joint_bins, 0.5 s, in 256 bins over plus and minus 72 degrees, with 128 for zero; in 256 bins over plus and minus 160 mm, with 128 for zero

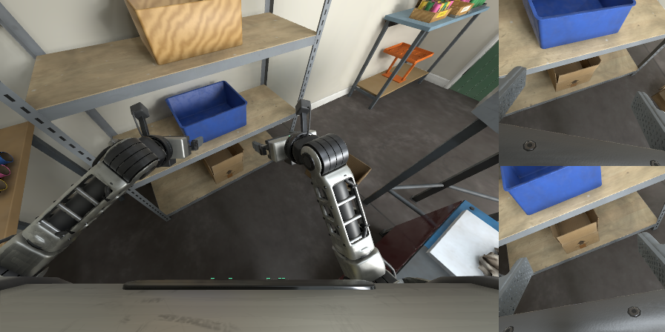R joints 5 5 -24 129 2 -78 7, 453 -74 179, 75 28 -60, 35 -94 0, 110. L joints 12 41 -31 133 5 -78 49, 453 204 177, 80 0 -60, 1 -100 0, 110. Torso joints 472. Base. Head 0 55. Camera 112 0 534, 57 0 -82, 0 -100 0

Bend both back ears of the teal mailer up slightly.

128 128 128 128 128 128 128 255 128 128 128 128 128 128 128 255 128 178 136 160 128 128
